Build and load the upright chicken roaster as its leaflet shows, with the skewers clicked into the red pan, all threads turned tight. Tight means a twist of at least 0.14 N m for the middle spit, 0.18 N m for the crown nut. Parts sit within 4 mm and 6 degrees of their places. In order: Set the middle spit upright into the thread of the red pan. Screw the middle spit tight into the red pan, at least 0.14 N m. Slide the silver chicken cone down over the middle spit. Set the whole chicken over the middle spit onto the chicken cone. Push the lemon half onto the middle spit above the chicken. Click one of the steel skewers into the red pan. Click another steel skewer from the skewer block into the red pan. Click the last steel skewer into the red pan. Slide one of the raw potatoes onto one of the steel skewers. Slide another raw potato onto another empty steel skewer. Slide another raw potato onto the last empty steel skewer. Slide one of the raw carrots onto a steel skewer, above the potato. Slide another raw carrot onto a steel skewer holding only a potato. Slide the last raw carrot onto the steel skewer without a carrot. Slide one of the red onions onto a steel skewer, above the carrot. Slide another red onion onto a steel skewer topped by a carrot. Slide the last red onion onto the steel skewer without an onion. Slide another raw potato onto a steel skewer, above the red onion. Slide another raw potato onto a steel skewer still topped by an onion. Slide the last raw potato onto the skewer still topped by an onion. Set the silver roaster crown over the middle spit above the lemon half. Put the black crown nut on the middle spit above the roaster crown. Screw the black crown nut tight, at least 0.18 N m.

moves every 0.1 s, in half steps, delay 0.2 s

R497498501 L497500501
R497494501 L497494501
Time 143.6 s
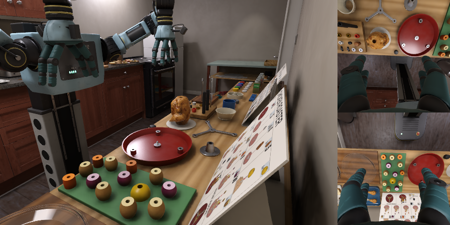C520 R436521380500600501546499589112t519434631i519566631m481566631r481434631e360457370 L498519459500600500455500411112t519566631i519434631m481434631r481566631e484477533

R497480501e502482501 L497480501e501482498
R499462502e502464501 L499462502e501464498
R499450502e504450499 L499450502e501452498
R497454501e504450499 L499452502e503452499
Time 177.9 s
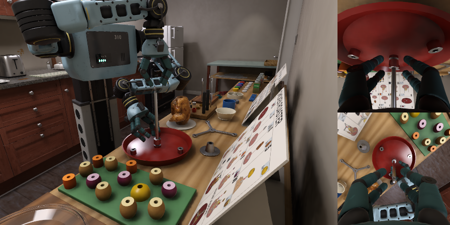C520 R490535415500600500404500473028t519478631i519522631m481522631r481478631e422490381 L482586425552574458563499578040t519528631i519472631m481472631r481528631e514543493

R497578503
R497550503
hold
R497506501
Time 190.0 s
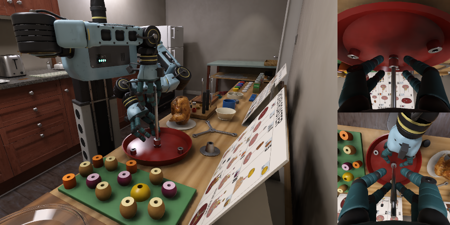C520 R484551423500600500557500582028t519478631i519522631m481511631r481488632e421495380 L482586425552574458563499578040t519528631i519472631m481472631r481528631e514543493

R520502509501640498500e516492510
R522500504501640498500e516496510
R522500499501640498500e514496509
R522500493501642498500e514498509
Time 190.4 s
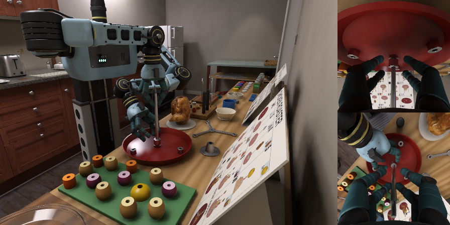C520 R488552425500600500599500513028t519478631i519522631m481511631r481489632e424493382 L482586426552574458563499578040t519528631i519472631m481472631r481528631e514543493

R520502490500642500500e510492508
R518502485500642500500
R513500481500640500500
R510500478499640497500
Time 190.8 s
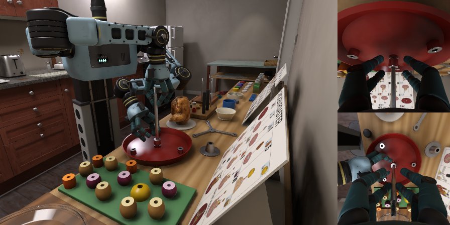C520 R492552424500600500576500435028t519478631i519522631m481511631r481488632e426492384 L482586426552574458563499578040t519528631i519472631m481472631r481528631e514543493

R504500476499640497500
R500500477499642497500e489492494
R494500476501642498500e489490494
R491500478500638500500e487490493
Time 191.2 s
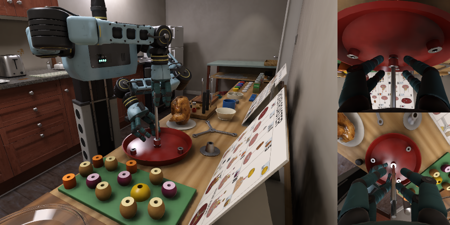C520 R493552420500600500503500400028t519478631i519522631m481511631r481488632e426492384 L482586425552574458563499578040t519528631i519472631m481472631r481528631e515543493

R487502483500618500500e489494494
R488502487500592500500e491496495
R491500495500556500500
R494500498
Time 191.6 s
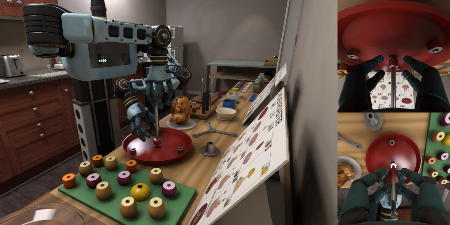C520 R492552417500600500436500423028t519478631i519522631m481511631r481488632e424490383 L482586425552574458563499578040t519528631i519472631m481472631r481528631e514543493

hold
hold
hold
Rm500511500r500490500
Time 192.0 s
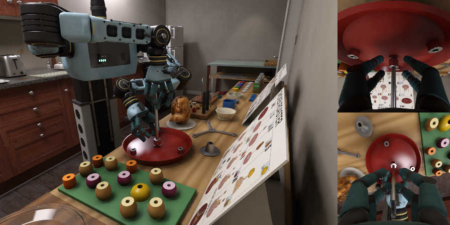C520 R492552416500600500428500431028t519478631i519522631m481511631r481488632e423490382 L482586425552574458563499578040t519528631i519472631m481472631r481528631e514543493

Rm500511499r500488499
Rm500510498r500488499
Rm500506500r500494500
Rm500500501r500501500
Rm500498501r500504500
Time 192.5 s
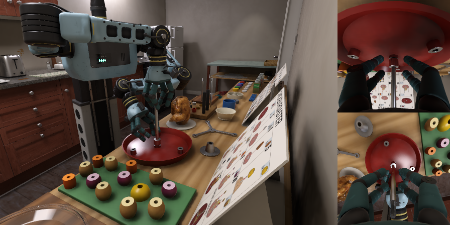C520 R491552416500600500428500431028t519478631i519522631m481520630r481478631e423490382 L482586425552574458563499578040t519528631i519472631m481472631r481528631e514543493

Rr500504500
Rm500498500r500503500
hold
hold
R500500506498472499500
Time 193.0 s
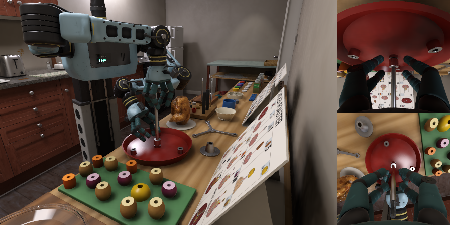C520 R492552416500600500428500431028t519478631i519522631m481519631r481481631e423490382 L482586425552574458563499578040t519528631i519472631m481472631r481528631e514543493

R505500510498442499500
R507500517500404500500
R506500519500382500500e511508506
R503500522500366500500e511508506
